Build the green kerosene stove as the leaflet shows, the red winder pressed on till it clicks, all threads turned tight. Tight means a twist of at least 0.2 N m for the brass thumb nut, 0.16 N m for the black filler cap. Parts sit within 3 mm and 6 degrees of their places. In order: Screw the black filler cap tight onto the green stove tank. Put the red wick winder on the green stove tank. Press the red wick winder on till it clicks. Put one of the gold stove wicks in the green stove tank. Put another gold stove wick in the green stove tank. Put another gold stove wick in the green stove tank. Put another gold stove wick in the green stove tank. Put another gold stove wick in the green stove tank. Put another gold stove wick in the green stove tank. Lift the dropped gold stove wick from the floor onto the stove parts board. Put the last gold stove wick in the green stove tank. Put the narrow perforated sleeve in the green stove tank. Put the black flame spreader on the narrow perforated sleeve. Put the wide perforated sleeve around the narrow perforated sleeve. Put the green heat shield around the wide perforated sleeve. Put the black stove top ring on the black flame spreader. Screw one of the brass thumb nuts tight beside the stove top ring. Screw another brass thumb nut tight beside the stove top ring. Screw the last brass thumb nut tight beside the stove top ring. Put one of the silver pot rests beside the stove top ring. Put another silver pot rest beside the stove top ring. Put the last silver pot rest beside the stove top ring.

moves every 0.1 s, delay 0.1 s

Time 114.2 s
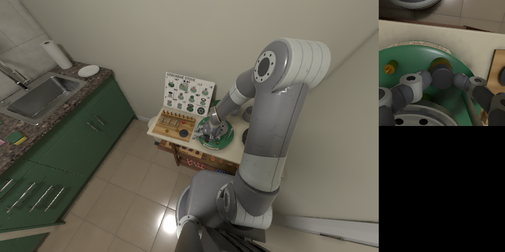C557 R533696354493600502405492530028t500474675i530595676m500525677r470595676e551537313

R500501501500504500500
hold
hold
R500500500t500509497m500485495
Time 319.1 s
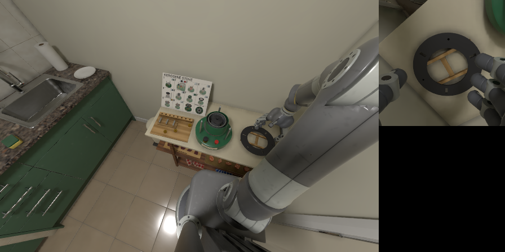C557 R620659344501600498454502589088t500440676i530553678m500551678r470551678e569527289

R534547485501525500500t500499500i500499500m500499500r500499500
R520557491501515500500t500501500i500499500
R507562497t500508500i500496500m500497500r500497500
R500564499500500499500t500504500i500499500m500501500r500501500
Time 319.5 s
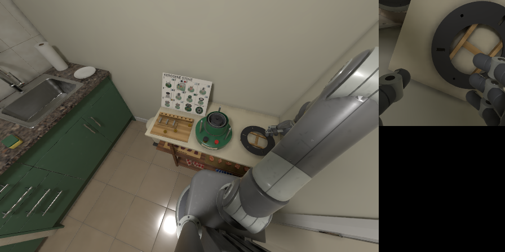C557 R636679337499600500492500600083t500443676i530550678m500550678r470549678e582537298

R498563500t500503500i500498500m500498500r500499500
R498551501501499499500i500502500m500501500r500502500
R498536502
R498519501
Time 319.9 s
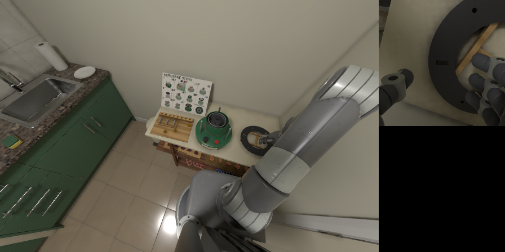C557 R636705336500600499494501600078t500448676i530548678m500549678r470549678e594551308

R498507501
hold
hold
R500507500t500502500i500497500m500497500r500497500
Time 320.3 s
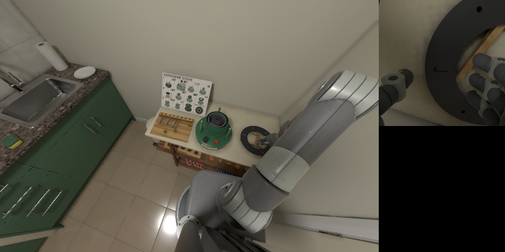C557 R636710337500600500493500600078t500448676i530550678m500549678r470550678e597554310

R500515500t500505500i500495500m500495500r500495500
R500517500i500495500
R500515501t500505500i500495500m500495500r500495500
R499511500t500505500i500495500m500495500r500495500
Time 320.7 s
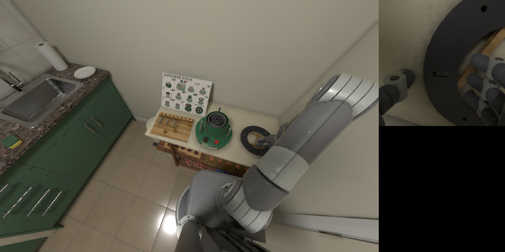C557 R636715337500600500493500600072t500451676i530546678m500546678r470546678e599558311

R500510498t500505500i500495500m500496501r500495500
Rt500505499i500495500m500496501r500495500
Rt500505500i500495500r500495500
Rt500505500i500495500m500496502r500495500
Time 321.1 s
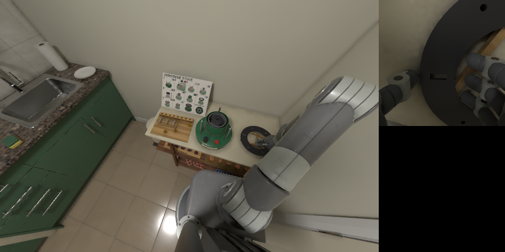C557 R636716338500600503493497600063t500456676i530541678m500542676r470541678e602559310

Rt500501500i500495500r500495500
Rt500499500i500495500r500495500
Rt500505499i500498500m500499502r500498500
Rt500507499
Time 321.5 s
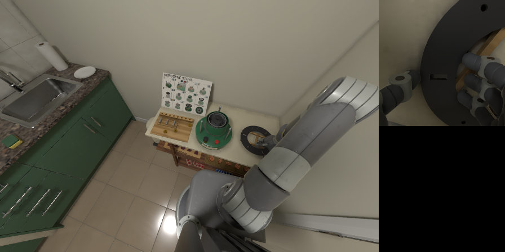C557 R636716338500600503492497600061t500457676i530535678m500542676r470535678e602558310

hold
Ri500498499m500498501r500498499
hold
hold
R499508498r500498500
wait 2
R500506498
R500496498e489499509
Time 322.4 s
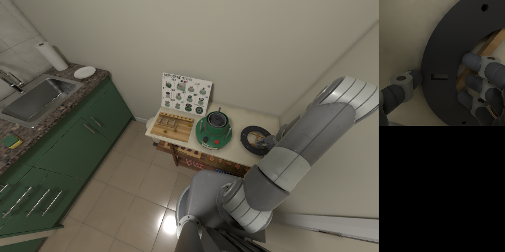C557 R636716338500600503493497600060t500460676i530536678m500543676r470536678e602558310

R500482498
R499460500t500504500i500497500m500497501r500497500
R499442500t500504499i500497500m500497500r500497499
R499435500t500502501i500498501m500498501r500497500
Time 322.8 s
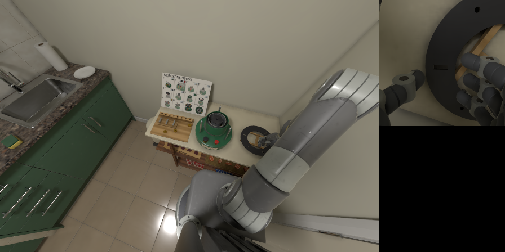C557 R636704337500600501493499600052t500465675i530534677m500540678r470534678e595552309

R499439500t500504501i500496501m500496501r500496501
R499463500i500496501m500496501r500496501
Rt500505500i500495500m500495500r500495500
Rt500505500i500494500m500494500r500494500
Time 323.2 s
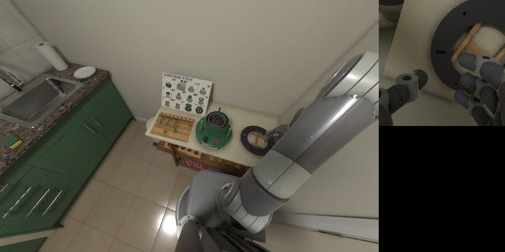C557 R636684337501600501493499600044t500468676i530530678m500536679r470530678e585538300

R500500500500500500500t500505500i500494500m500494500r500494500
Rt500505500i500494500m500494500r500495500
Rt500505500i500494500m500494500r500494500
Rt500505500i500494500m500494500r500494500
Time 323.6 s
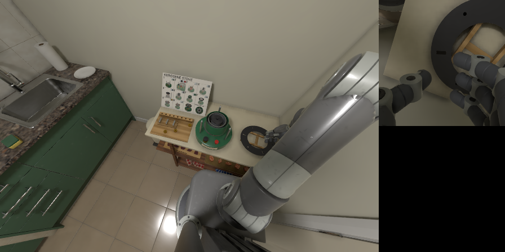C557 R635684337501600501493500600032t500474676i530523678m500529678r470523678e584538300

Rt500505500i500494500m500494500r500494500
R500500500t500505500i500494500m500494500r500494500
Rt500505500i500494500m500494500r500494500
Rt500505500i500494500m500494500r500494500
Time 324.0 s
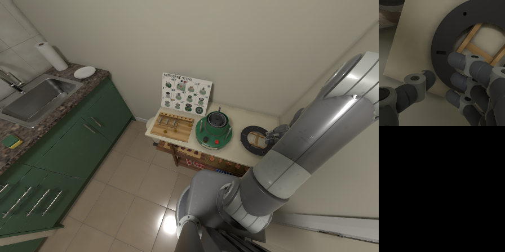C557 R635684337501600500493500600019t500479676i530516678m500522678r470516678e584538300

Rt500505500i500494500m500494500r500494500
Rt500505500i500494500m500494500r500494500
Rt500505500m500494500r500495500
R499501502500503500500t500492500i500512499m500506499r500512499
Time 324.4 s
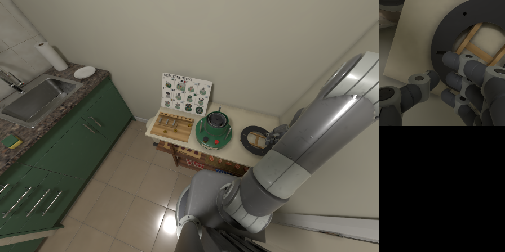C557 R635684337501600500493500600007t500485676i530509679m500515679r470509679e584538300

R497504505500509500500t500482500i500521499m500516499r500516499
R494506509500514500500t500474500i500527500m500523500r500523500
R493508511500518500500t500471500i500528501m500526501r500524501
R491510513500522500500t500476500i500524500m500522500r500524501
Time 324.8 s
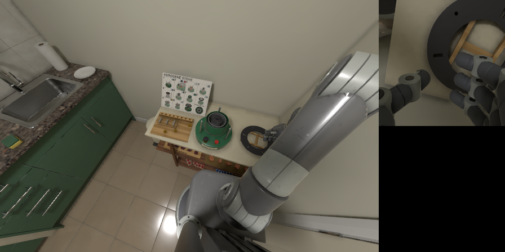C557 R634686340501600500509499600041t500467676i530530678m500531678r470527678e583540302

R489511515500525500500r500519500
R488512517500528500500
R488513518500529500500m500503500
R488513518500529500500
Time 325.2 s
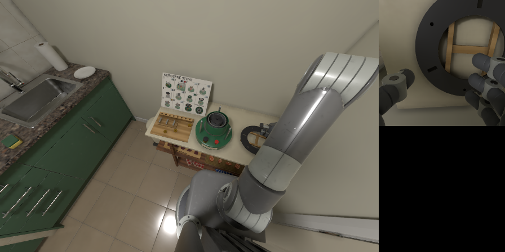C557 R629691347500600500547500588077t500449676i530550678m500549678r470549678e579543310

R488512518500529500500
R488512517501529500500
R489512518501530500500
R489512518500529500500
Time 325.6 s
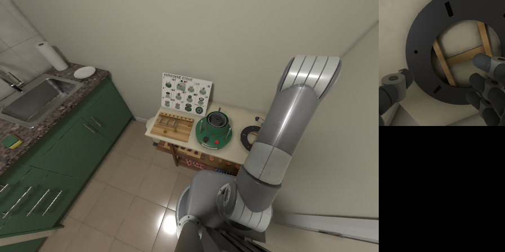C557 R624697355500600500581500559078t500448676i530550678m500550678r470550678e574549320

R488513518500529500500
R488513518500529500500
R488512517500529500500
R488512518501529500500
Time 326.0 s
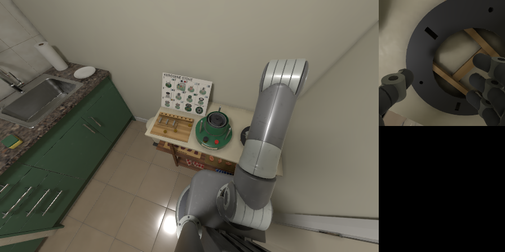C557 R618703364500600500599500511078t500448676i530550678m500550678r470550678e565558330

R488513517501529500500
R489511515500526500500e479518516
R490509514500522500500e481516513
R492508512500518499500
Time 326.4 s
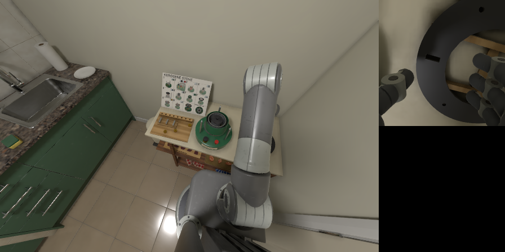C557 R613707370499600500597501475078t500448676i530550678m500550678r470550678e558563336

R494507509500515500500
R497504505500510500500
R499501502
hold
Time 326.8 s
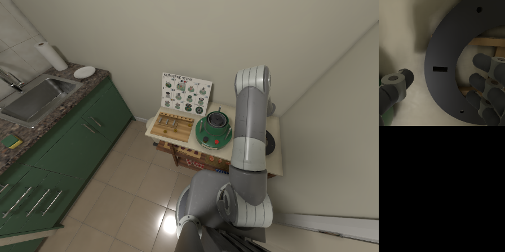C557 R611710373500600499590500457078t500448676i530550678m500550678r470550678e554568339

R500500500501500500500
hold
R500500500
R500504500t500505500i500495500m500495500r500495500
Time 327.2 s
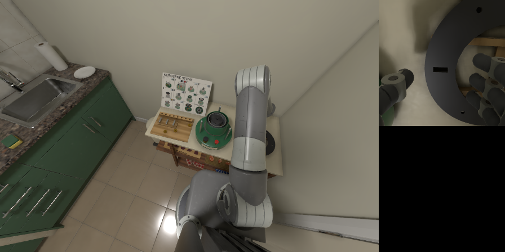C557 R611710373500600500590500457078t500448676i530550678m500550678r470550678e554568339

R500511500
R500516500i500495500m500495500r500495500
R500517500t500505500i500495500m500495500r500495500
R500513500t500505500i500495500m500495500r500495500
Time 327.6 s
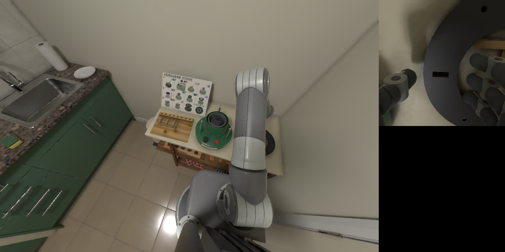C557 R611715373500600500590500457069t500452676i530545678m500545678r470545678e555571340

R500509500t500505500i500495500m500495500r500495500
R500505501t500505500i500495500m500495500r500495500
R500502500t500505500i500495500m500495500r500495500
Rt500506500i500500499m500495500r500499500
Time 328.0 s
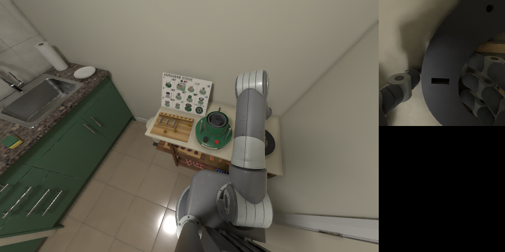C557 R611718374500600500590500457058t500457676i530540678m500539678r470540678e556574342

Rt500506500i500501500m500494500
Rt500500499m500494500
Rm500494499
Rm500499499
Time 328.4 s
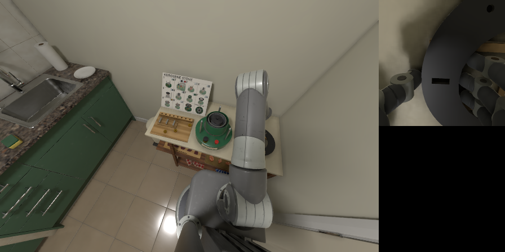C557 R611718373500600500590500457050t500460676i530541678m500533678r470540679e556574342

Rt500513498i500495500m500496499r500494499
Rt500524494i500489498m500491498r500489497
Rt500531491i500485497m500486497r500485497
Rr500484496
Ri500485497m500485496
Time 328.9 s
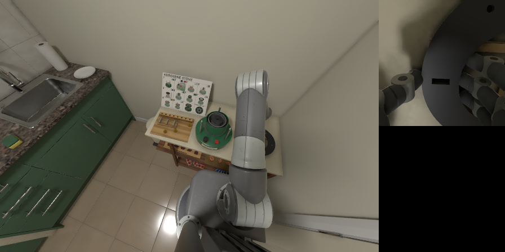C557 R611719373500600500590500457046t500463675i530540678m500532678r470539678e556574342

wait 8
R500497500
R500487500
R500475500
R500459499
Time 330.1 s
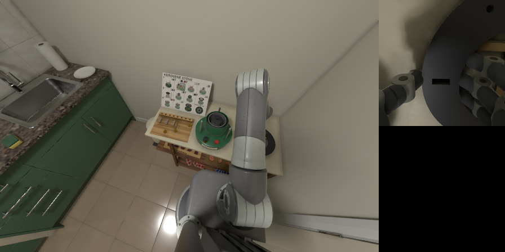C557 R611715373500600501590501457046t500463675i530540678m500532678r470539678e556572341

R500445499
R501437500499500499500
R499436499
R494436498499496499500
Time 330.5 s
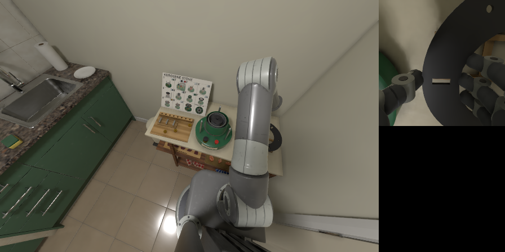C557 R611691373499600501590501456046t500463675i530540678m500532678r470539678e551559333

R487438497499491499500
R474445493499482499500
R462454489499473498500
R451466485499467498500
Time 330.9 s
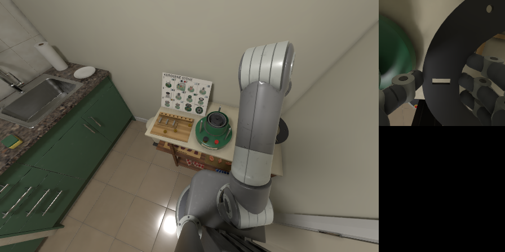C557 R603667371499600502597501475046t500463675i530540678m500532678r470539678e544542319

R444477484500462498500
R441483483500460498500
R440485483500459498500
R440486483500459498500
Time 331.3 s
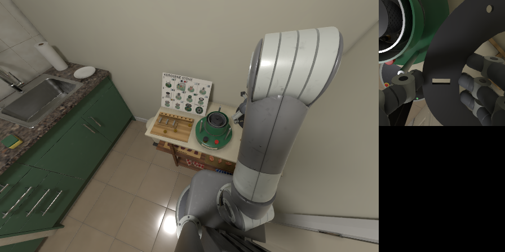C557 R579657364500600503595499532046t500463675i530540678m500532678r470539678e539528297

R441487483500459498500
R441487483500460497500
R444490483500462497500
R454502486501469498500
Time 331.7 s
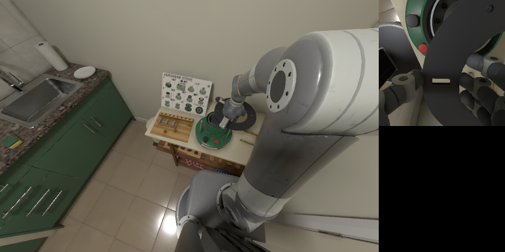C557 R553652356501600504559496581046t500463675i530540678m500532678r470539678e539521279

R466514491501477499500
R481522495500487499500
R492523498500494500500
R498514499
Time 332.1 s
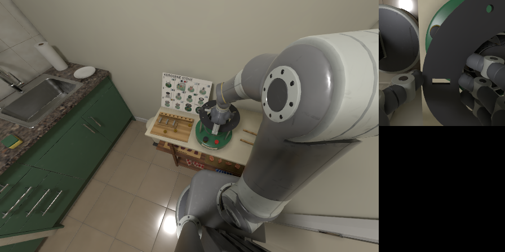C557 R540659353502600503531496595046t500463675i530540678m500532678r470539678e537521277

hold
hold
R500498500502501499500t500527492i500484496r500483496
hold
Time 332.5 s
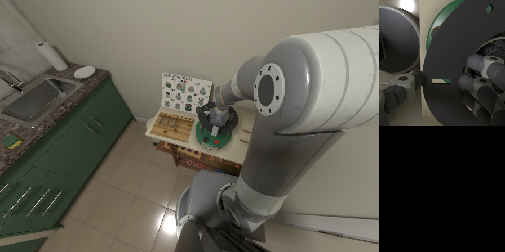C557 R540661353501600503531497595046t500463675i530540678m500532678r470539678e535522281

R500499500502500500500
hold
R501499500502500499500
R500498500502500499500
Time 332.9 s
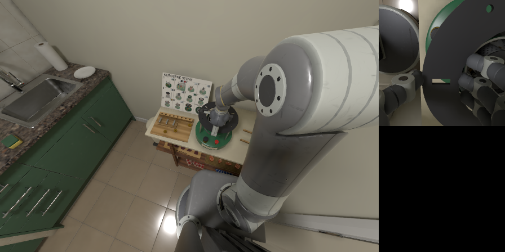C557 R540661353501600504531496595046t500463675i530540678m500532678r470539678e535522280

R500498499
R500499499
R499503500
R498506500502501500500e493503504
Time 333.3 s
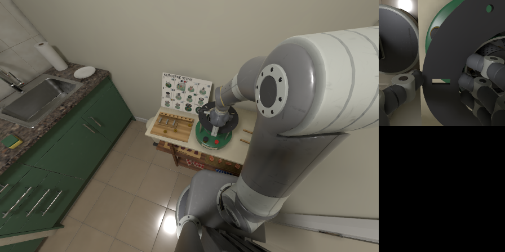C557 R540661353502600504531495595046t500463675i530540678m500532678r470539678e535522280

R499508499e493503505
R500508499e496504506
R501509500e497504508
R501510500e497504509
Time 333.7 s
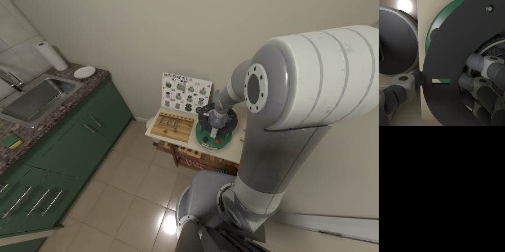C557 R539666352501600505532495595046t500463675i530540678m500532678r470539678e533523283

R500506500e498503505
Re500501501
hold
R500499499501500499500
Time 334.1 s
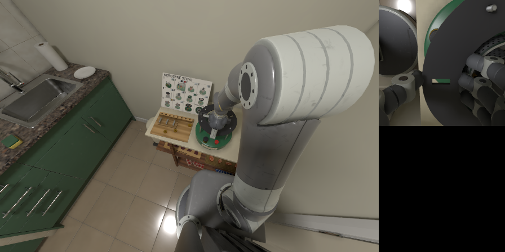C557 R539668353501600505532495595046t500463675i530540678m500532678r470539678e531524285

hold
hold
R500499500500500500500t500520495i500488497m500488497r500487497
Rt500507499i500496499m500496499r500495499
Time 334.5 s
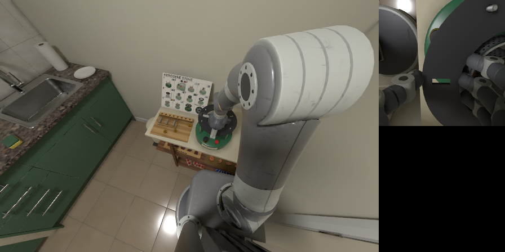C557 R539668352502600505532495595046t500463675i530540678m500532678r470539678e531524285

R500498500t500499500i500501500m500501500r500501500
Rt500498500i500502500m500502500r500502500
hold
R500498500
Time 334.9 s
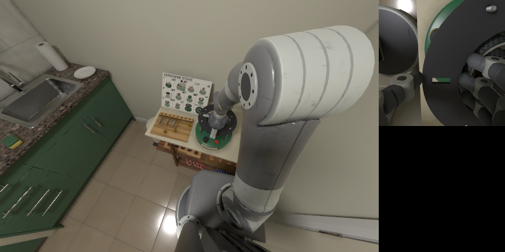C557 R539668353502600505532495595051t500461676i530542678m500535678r470542678e531524285

R500491500
R500482500
R501478500i500499500
R501480499t500499500i500497500m500504500r500497500
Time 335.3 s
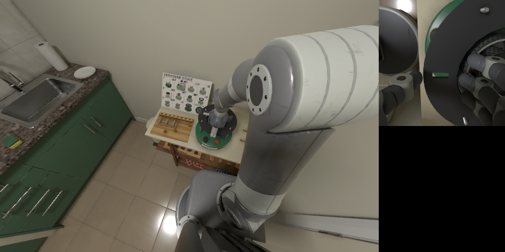C557 R539661353502600505532495595051t500460675i530542678m500535678r470542678e534522280

R500489500
Rr500498500
R500500500t500499500m500502500
R500500500i500499500
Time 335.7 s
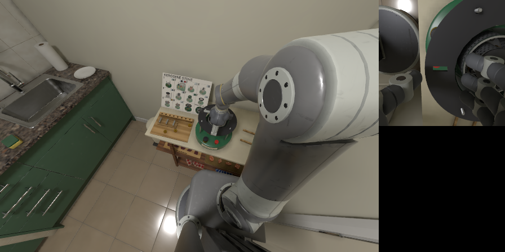C557 R539658352502600505532495595055t500460675i530540678m500538678r470540678e536521278

Rt500499501
Rt500492503i500511502m500508502r500512502
Rt500475505i500536502m500524504r500536502
Rt500460503i500559495m500535503r500565491
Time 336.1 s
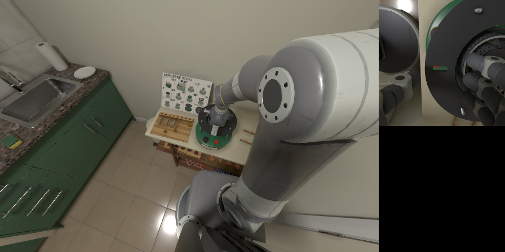C557 R539658352502600505532495595065t500455677i530546680m500543680r470546680e535521278

Rt500456498i500568480m500542498r500570477
Rt500471496i500543482m500530496r500547478
Rt500485496i500518489m500516496r500521486
Rt500493497i500512490r500508493
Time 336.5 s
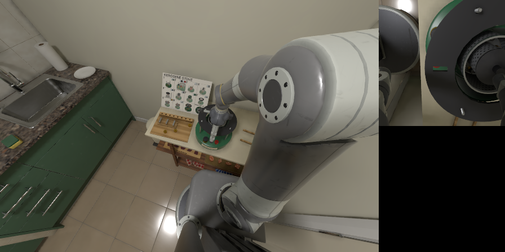C557 R539658352502600505532495595152t500413678i530615665m500588679r470619661e535521278

hold
R500499500t500501499m500496500
R499493500t500511499m500488500
R497486501500499500500
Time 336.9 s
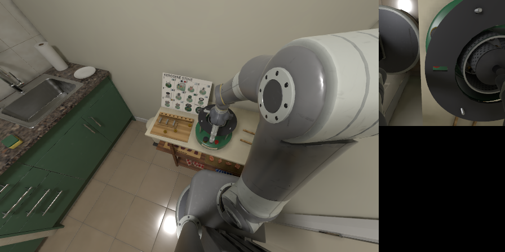C557 R539658352502600505532495595152t500410677i530624657m500587679r470624657e536521277

R495484502500497500500t500510499m500490499
R493487502500496500500t500508499m500490499
R488492504499495500500t500507500m500489500
R483495505499493500500t500507500m500488500
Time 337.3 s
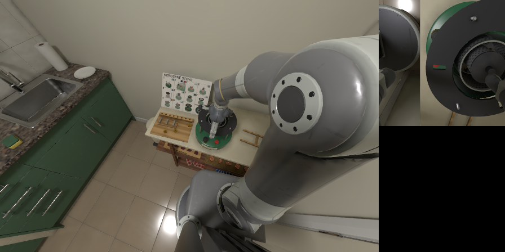C557 R537652353502600505528495596125t500423676i530624657m500572678r470624657e538520274

R479501507500490500500t500507500m500488500
R476507508500488500500t500507500m500488500
R472512509500487500500t500508500m500488500
R469515510500486500500t500508500m500488500
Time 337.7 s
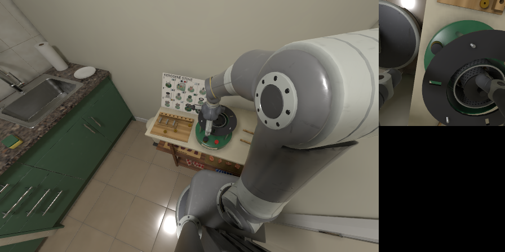C557 R527653357501600504512495599103t500431676i530624657m500558678r470624657e534521277

R468517510500485501500t500509500m500488500
R469518511500485501500t500509500m500488500
R469518510500485501500t500510500m500495500
R469518510500486501500t500510500m500495500
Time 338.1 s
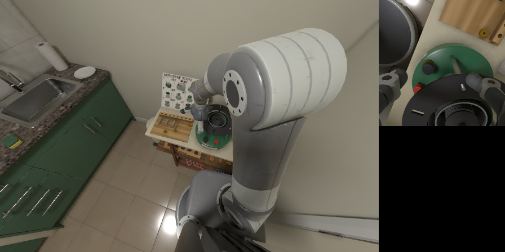C557 R513661361500600504489496599080t500440676i530624657m500543678r470624657e526525285

R469517510500486500500t500509500m500496500
R469517510500485500500t500511500
R468518510500485501500t500511500
R468518510501485501500t500502499i500500501m500494499r500500501
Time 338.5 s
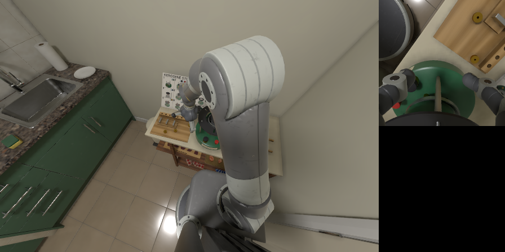C557 R499669366500600503467497594064t500452676i530625657m500539678r470624657e519530294

R468517510501485501500t500510498i500495504m500481496r500498502
R468517510500485501500t500502500i500499500m500498500r500500501
R469518511500485501500t500512498i500498502m500491498r500497503
R469518511501486501500t500501501i500505496m500510502r500504496e484518514
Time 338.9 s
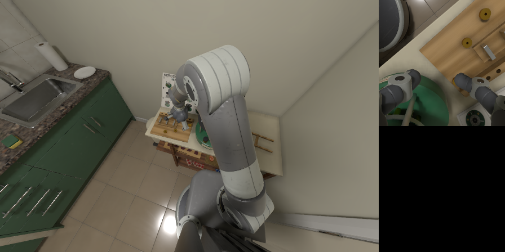C557 R484677370498600502446497584048t500459675i530619662m500530677r470622660e512537302

R469517510501486501500r500503497e483518513
R468517509501485501500t500497501i500504496
R469517510501485501500
R470518510500486501500i500503497
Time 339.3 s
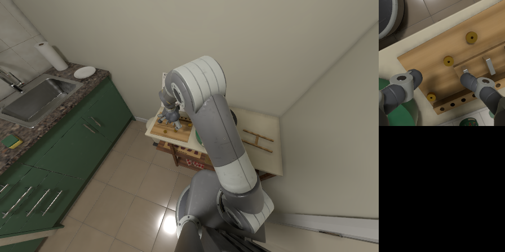C557 R470685375497600502428496570054t500460676i530622659m500537678r470625657e505546309

R471519510501486501500i500503497m500501500
R472522509501487501500
R476525508501489501500
R480527507501491501500
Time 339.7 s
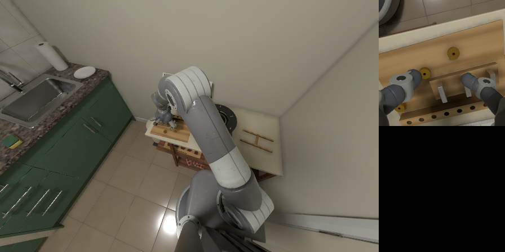C557 R457694379496600502415496553055t500460676i530621661m500538678r470625657e499556316

R486525505501493501500i500503497
R491521503501495500500
R495518501
R497516500500499501500i500503497
